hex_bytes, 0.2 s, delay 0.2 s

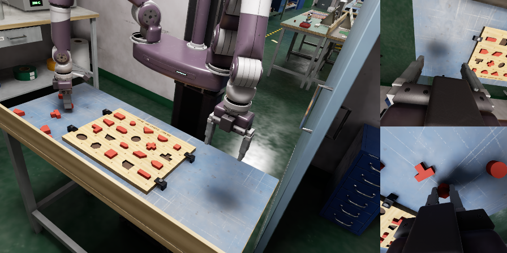R -444 645 1024, 1 100 0, -35 0 94, 29. L 164 447 587, 0 100 -1, -84 0 55, 94. Base. Camera 682, 8 55 83, 99 -15 0

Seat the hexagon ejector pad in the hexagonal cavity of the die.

77C64B7AE7FA8047D0FFF800800800800800800000800800800
